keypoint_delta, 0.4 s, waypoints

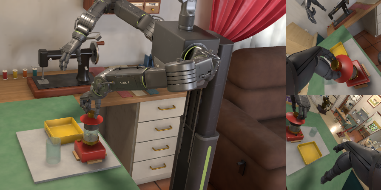R -243 649 1611, 0 100 0, -59 0 -80, 81, tips 13 -11 103, 20 89 104, 5 90 105, -8 34 56, -18 33 50. L -119 728 1345, 0 100 -2, 64 -2 -76, 37, tips 12 -15 105, 20 -64 105, 5 -64 105, -8 -34 56, -18 -33 50. Base. Camera 1793, 5 42 90, 99 -11 0

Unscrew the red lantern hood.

R500500499501500500500500500t500500500i500500500r500500499l500500500 L500500498450500494548498518t500500500i500500500m500500500r500500500l500500499 B500500500
